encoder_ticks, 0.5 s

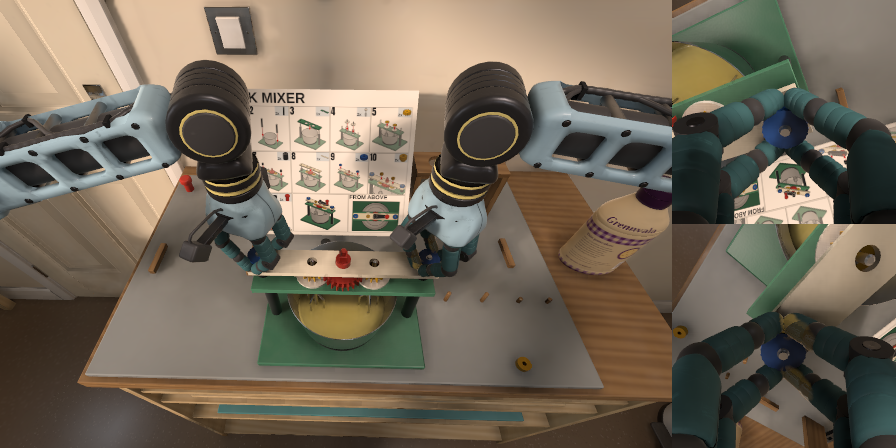R joints 101 47 -90 122 100 -93 36, 380 -130 1058, 0 -1 -100, 76 65 0, 0, tips 19 -7 130, 19 7 130, -19 6 130, -19 -6 130. L joints 90 42 -79 120 95 -99 -35, 385 109 1058, 0 0 -100, 40 92 0, 0, tips 19 7 130, 19 -8 130, -19 -7 130, -19 8 130. Torso joints 734. Base. Head 0 50. Camera 132 0 1429, 64 0 -77, 0 -100 0
3195,2578,1024,3441,3188,990,2455,0,19,-7,130,19,7,130,-19,6,130,-19,-6,130,3072,2523,1147,3412,3131,918,1652,0,19,7,130,19,-8,130,-19,-7,130,-19,8,130,734,0,0,2048,2050,2617

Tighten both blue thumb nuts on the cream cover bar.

3246,2578,975,3439,3212,1018,3215,0,18,-8,130,19,6,130,-19,7,130,-19,-7,130,3059,2519,1164,3407,3129,905,876,0,18,6,130,19,-7,129,-19,-5,130,-19,7,130,732,0,0,2048,2050,2617
